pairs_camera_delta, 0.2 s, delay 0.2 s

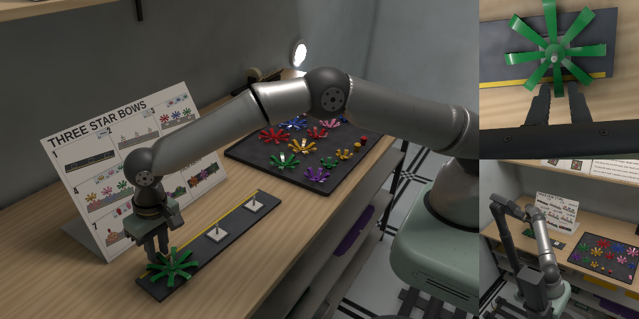R -179 204 845, 0 84 54, -65 41 -64, 21. Camera 1455, 0 -84 -53

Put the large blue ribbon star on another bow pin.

position x=+15 y=-61 z=-3 rotation rx=+0.0 ry=-0.4 rz=-0.3 grip=+3
